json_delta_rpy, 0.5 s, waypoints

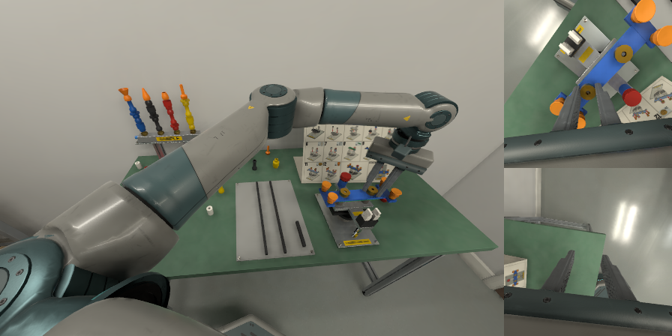R 759 -533 232, 0 0 -100, -86 -51 0, 52. L 628 -152 154, 0 0 -100, 17 98 0, 28. Base. Head 26 42. Camera 132 33 579, 67 33 -67, 44 -90 0

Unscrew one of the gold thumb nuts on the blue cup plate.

{"right": {"position": {"x": 0.1, "y": 0.2, "z": 0.1}}, "left": {"position": {"x": 0.5, "y": 0.5, "z": -0.1}, "rotation": {"roll": 0.1, "pitch": 0.0, "yaw": 71.8}, "grip": 0.17}}
